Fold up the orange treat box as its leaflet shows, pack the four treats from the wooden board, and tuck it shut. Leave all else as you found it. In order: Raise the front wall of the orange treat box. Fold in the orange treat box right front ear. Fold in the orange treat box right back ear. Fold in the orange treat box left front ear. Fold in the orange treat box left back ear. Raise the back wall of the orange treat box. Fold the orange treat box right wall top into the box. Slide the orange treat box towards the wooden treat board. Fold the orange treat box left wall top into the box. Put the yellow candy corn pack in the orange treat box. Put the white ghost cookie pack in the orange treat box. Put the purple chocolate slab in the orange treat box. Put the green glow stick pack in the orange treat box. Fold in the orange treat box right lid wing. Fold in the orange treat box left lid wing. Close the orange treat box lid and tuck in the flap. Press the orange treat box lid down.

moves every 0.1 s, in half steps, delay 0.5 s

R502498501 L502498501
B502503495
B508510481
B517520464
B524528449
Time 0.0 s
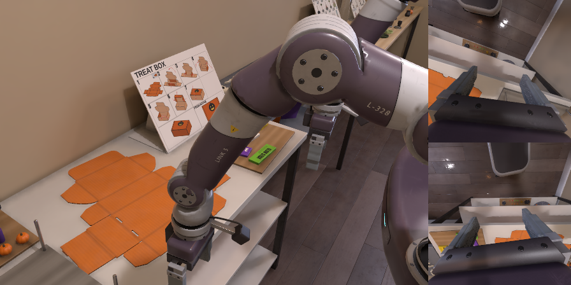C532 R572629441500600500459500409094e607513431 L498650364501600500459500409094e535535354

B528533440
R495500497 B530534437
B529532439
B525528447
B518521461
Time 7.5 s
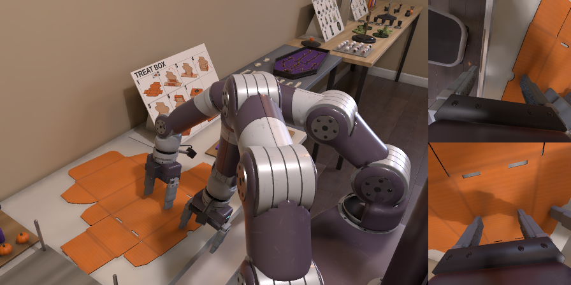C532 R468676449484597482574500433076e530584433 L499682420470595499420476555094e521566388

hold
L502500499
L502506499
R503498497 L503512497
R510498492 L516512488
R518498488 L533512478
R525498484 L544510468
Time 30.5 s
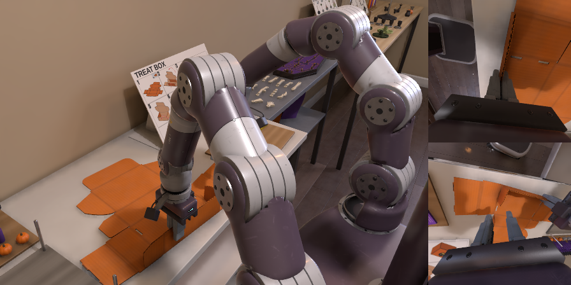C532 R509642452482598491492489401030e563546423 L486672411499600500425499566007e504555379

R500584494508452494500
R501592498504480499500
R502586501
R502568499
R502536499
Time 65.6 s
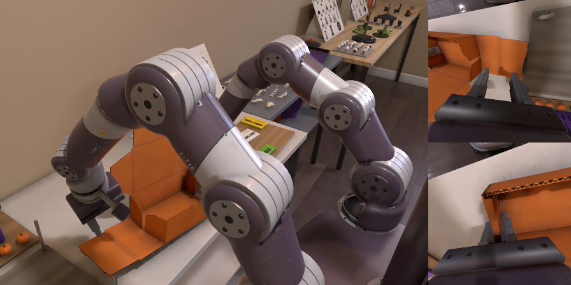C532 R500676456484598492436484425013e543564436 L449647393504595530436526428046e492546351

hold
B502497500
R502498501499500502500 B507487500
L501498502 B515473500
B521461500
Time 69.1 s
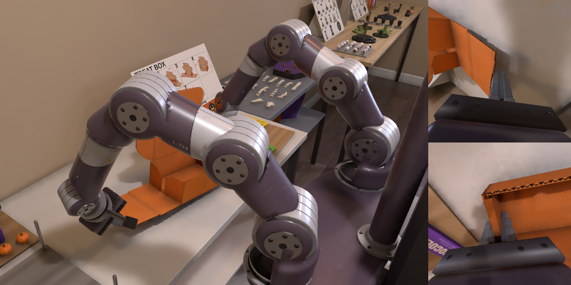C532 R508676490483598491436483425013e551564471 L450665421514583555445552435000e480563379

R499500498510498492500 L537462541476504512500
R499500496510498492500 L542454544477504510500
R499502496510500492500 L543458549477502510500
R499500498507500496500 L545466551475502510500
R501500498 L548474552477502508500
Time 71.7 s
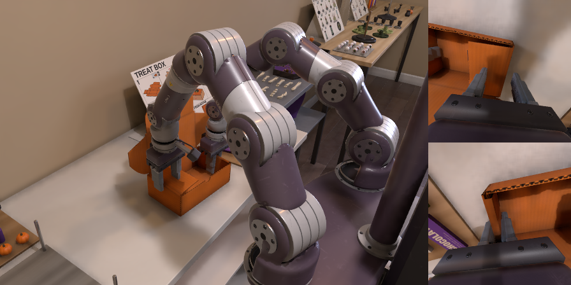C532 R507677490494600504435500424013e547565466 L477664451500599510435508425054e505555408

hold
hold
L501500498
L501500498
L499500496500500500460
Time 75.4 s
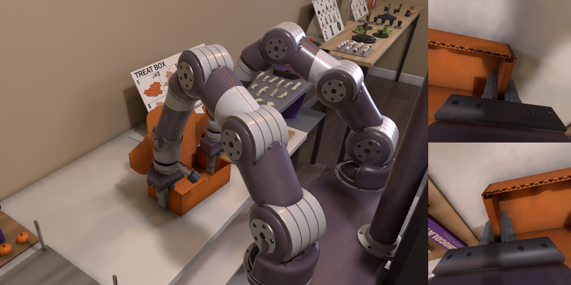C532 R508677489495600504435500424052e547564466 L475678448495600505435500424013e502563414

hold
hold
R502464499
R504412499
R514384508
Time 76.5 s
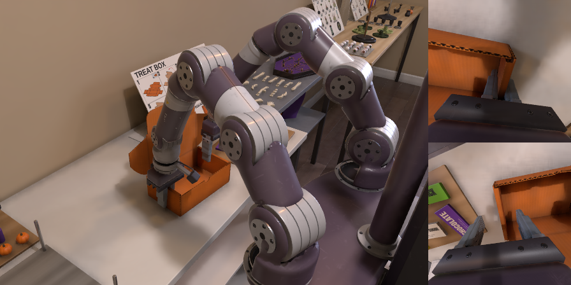C532 R511656492494600505435500424070e558552462 L475678448495600504435500424013e502563414

R558518619503496503500
R549522622505496503500
R544522625505496503500
R543522627505496503500
R544522625505496503500
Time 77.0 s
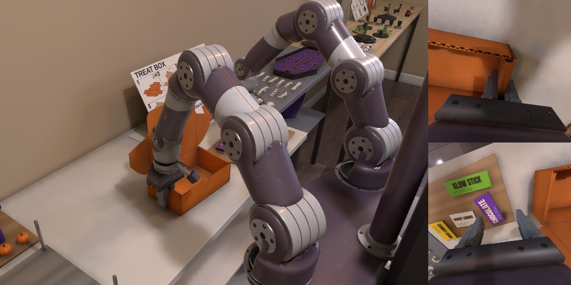C532 R530655518491599505437499422070e569552474 L475678448495600505435500424013e502563414

R544522625509496504500
R544522625511496505500
R534516592509498504500
R516506541
hold
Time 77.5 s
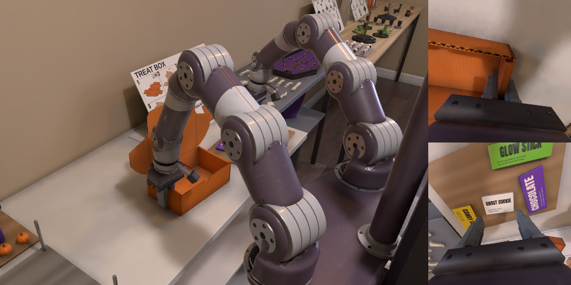C532 R542661551488599507441498419070e574567494 L475678448494600505435500424013e502563414

R501496498
hold
hold
R500526500498500499507
R499552502496498499500
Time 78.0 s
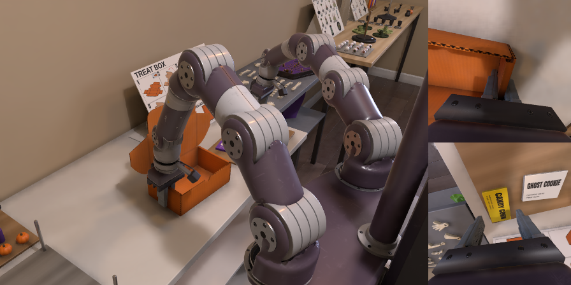C532 R549665570485598511442500418070e579580504 L475678448494600504435500424013e502563414

R499558502 L501498498
R499546502
R501526498
hold
hold
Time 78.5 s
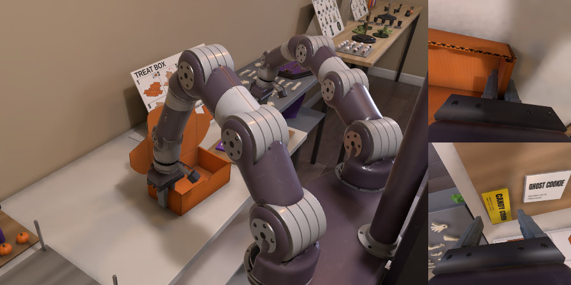C532 R549672571485598509443499418077e578585505 L475678448494600505435500424013e502563414

hold
hold
hold
hold
R501494496
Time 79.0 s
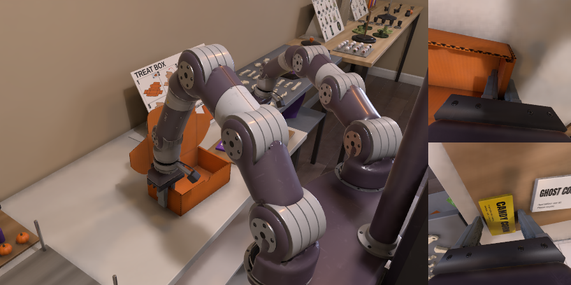C532 R549677571485598510443500418077e578589507 L475678448494600504435500424013e502563414

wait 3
R501498498500500500460
R501498498500500500460
R501496498500500500460
R501496496500500500490
R501496496500500500490
R499498498500500500490
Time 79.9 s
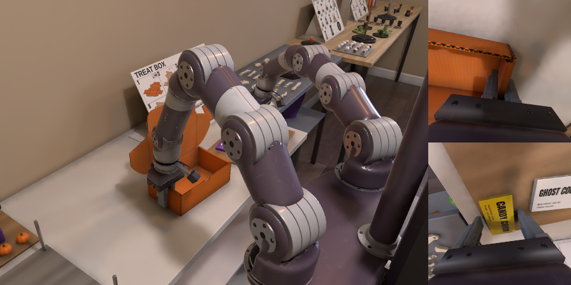C532 R549677571485598510443500418068e578589507 L475678448494600504435500424013e502563414

R499466496502500501500
R498412491504500501500
R489392462502486501500
R474420417499460498500
R463454383497442497500
R458474369496436499500
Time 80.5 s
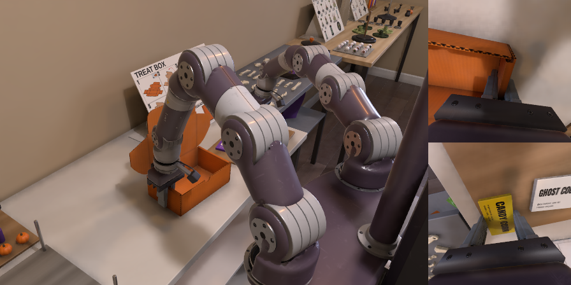C532 R549675571485598510443500418057e578587506 L475678448495600504435500424013e502563414

R459484365496436499500
R459486363498436499500 L501498498500500500500
R457484363498434501500
R455484364496434501500
R447488370496436499500
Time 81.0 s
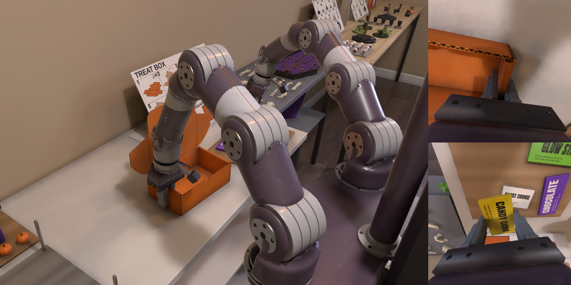C532 R542657549483598505476501403057e576564492 L475678448495600504435500424013e502563414

R433490377498436499500
R421492384498434499500
R413494388498434501500
R411496392498448501500
R409496391498470501500
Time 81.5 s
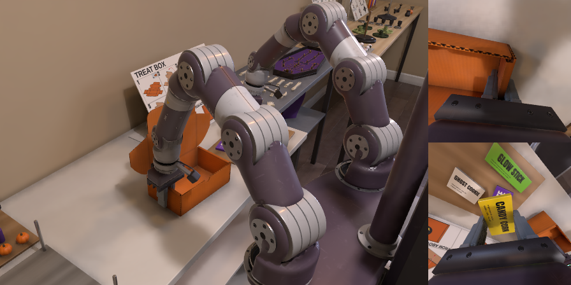C532 R527654512484599494540501408057e571553476 L475678448495600504435500424013e502563414

R417512400498488501500
R430540413499496502500
R452572438
R477598469
R496596491
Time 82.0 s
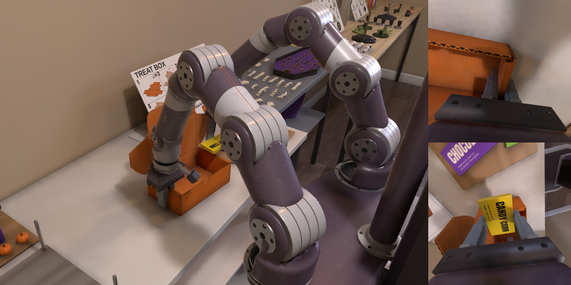C532 R503653483489599488575500434057e558553463 L475678448495600504435500424013e502563414

R502572499
R504542499
hold
R502502499
hold
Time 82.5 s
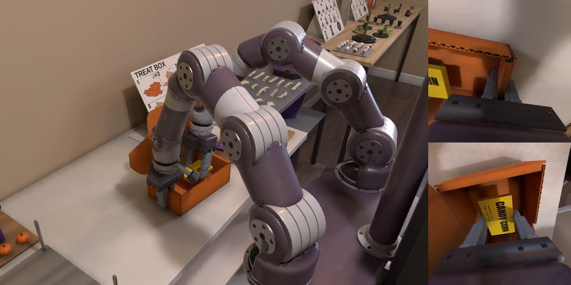C532 R494674473489599487576500435057e545565460 L475678448495600504434500424013e502563414

hold
hold
hold
R502500501
hold
hold
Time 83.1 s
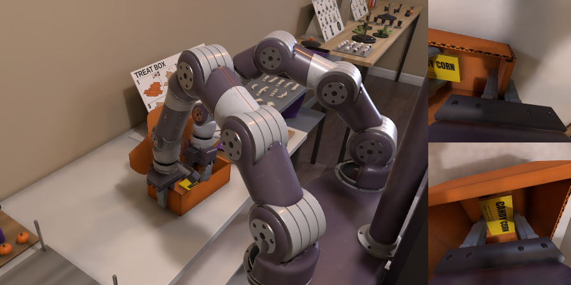C532 R494678473488598487576500434057e543569461 L475678448495600504435500424013e502563414

hold
R502498499500500500520
hold
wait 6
R500466500
R502406499
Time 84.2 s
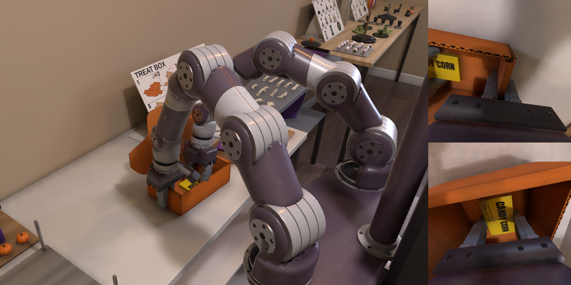C532 R495678473488598487576500434062e543569462 L475678448495600504435500424013e502563414

R516376510
R535386534
R557424565501500498500
R581468592503500495500
R594496607506498493500
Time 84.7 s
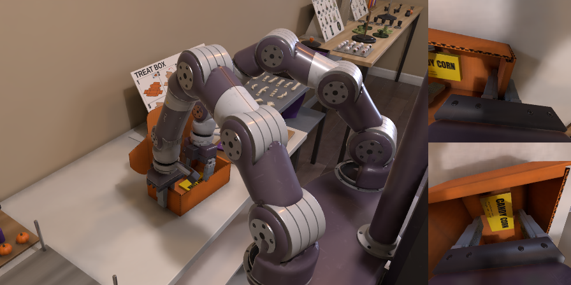C532 R494669473488598487575500434077e546563460 L475678448495600504434500424013e502563414

R597506610506498493500e533494554 Le501500498
R595508612508498492500
R587514616508498492500
R576524621508500492500
R562534628510500492500
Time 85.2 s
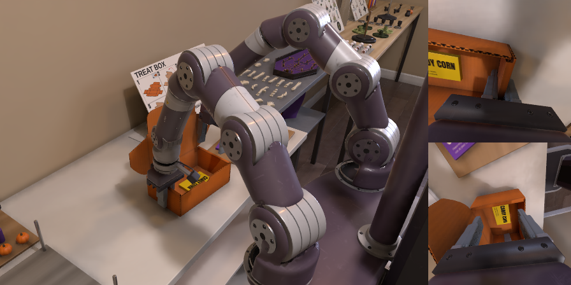C532 R514653495490599490576501435077e561553465 L475678448495600505434500424013e502563414

R553542630510498492500
R550544631510498492500
R540534601
R522516549507500498500
hold
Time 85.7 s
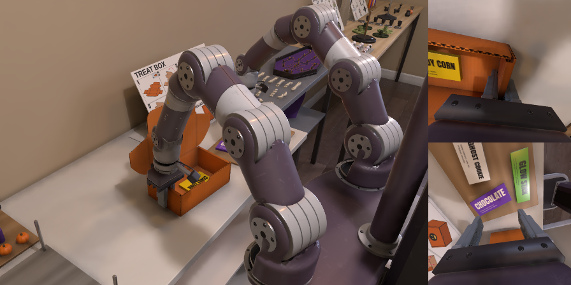C532 R534659527496600496576500435077e567558482 L475678448495600504434500424013e502563414

hold
hold
hold
R498528499
R499554498
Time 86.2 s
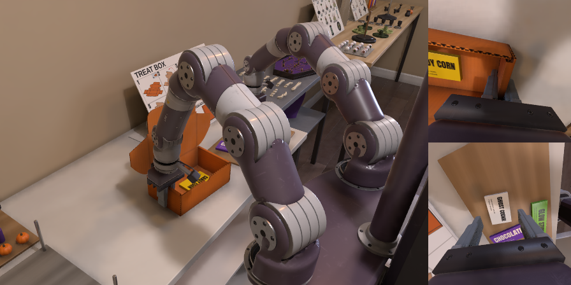C532 R541665544500600500577500436077e569569493 L475678448495600504435500424013e502563414

R499558498
R499546496
R499526496
hold
R501498498
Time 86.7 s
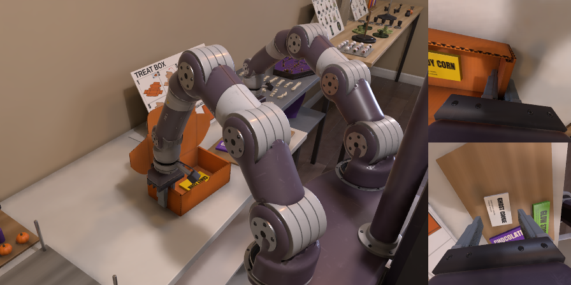C532 R540671544500600500577500436077e568573495 L475678448495600504435500424013e502563414

hold
R501498498500500500460
R501498498500500500460
R501496498500500500460
R501496496500500500490
R501498498500500500490
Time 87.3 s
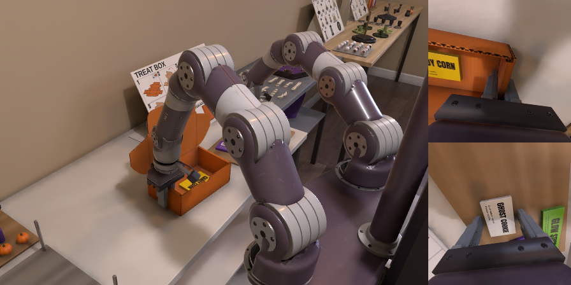C532 R540678544500600500577500436077e567577496 L475678448495600504435500424013e502563414

R501498498500500500490
R501488498
R500440494
R496396484
R482400444
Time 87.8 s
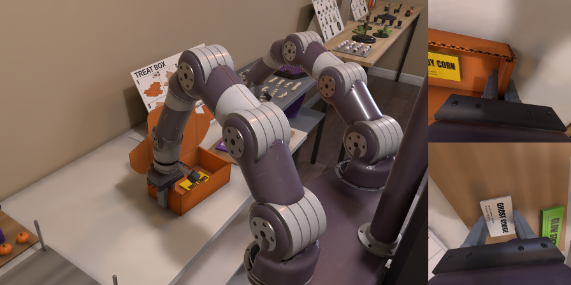C532 R540678544500600500577500436056e567577496 L475678448495600504435500424013e502563414

R468430401
R460456378
R453468372498502499500
R444478374
R433484379
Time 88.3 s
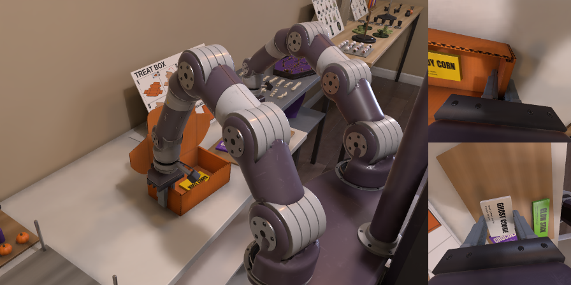C532 R538662539499600501577501436055e568565489 L475678448495600504435500424013e502563414

R420490386
R413494390498502499500
R411494392
R412498394
R418518402
